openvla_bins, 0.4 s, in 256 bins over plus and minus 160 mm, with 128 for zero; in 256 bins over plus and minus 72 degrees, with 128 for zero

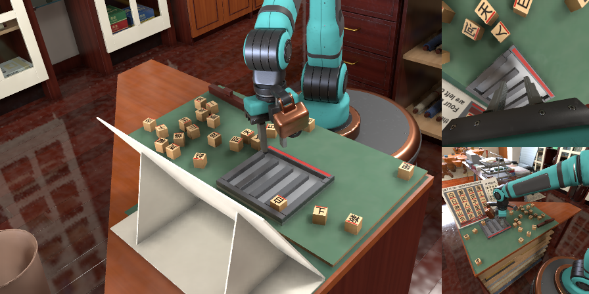R 121 -8 1096, 11 86 51, 95 -23 19, 36. Camera 1430, -9 -81 -58

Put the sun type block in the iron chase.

130 90 184 126 75 94 83
